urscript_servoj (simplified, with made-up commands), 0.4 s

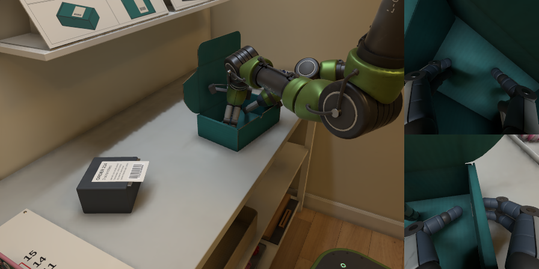R joints -16 -8 89 43 -34 63, 557 -84 798, 76 -9 -65, -7 -100 5, 29, tips 0 -23 129, 12 23 130, -12 23 130. L joints -19 4 89 20 -58 131, 531 58 801, 14 11 -98, 53 -85 -2, 72, tips 0 45 145, 12 -44 147, -12 -44 146. Torso joints 671. Base. Camera -5 747 1289, 59 -62 -51, -74 -67 -4
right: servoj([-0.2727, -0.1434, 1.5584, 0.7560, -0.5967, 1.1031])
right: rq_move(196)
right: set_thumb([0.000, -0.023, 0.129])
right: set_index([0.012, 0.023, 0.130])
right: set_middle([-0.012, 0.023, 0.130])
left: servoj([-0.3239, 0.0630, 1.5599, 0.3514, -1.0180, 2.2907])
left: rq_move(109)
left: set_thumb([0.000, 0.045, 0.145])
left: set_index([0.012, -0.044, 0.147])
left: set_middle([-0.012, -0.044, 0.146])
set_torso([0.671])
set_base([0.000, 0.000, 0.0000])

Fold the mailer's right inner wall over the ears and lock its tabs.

right: servoj([-0.2485, -0.1555, 1.6039, 0.8116, -0.6635, 1.0712])
right: rq_move(176)
right: set_thumb([0.000, -0.028, 0.129])
right: set_index([0.012, 0.028, 0.130])
right: set_middle([-0.012, 0.028, 0.130])
left: servoj([-0.3240, 0.0596, 1.5375, 0.3560, -0.9965, 2.2819])
left: rq_move(139)
left: set_thumb([0.000, 0.040, 0.146])
left: set_middle([-0.012, -0.033, 0.147])
set_torso([0.670])
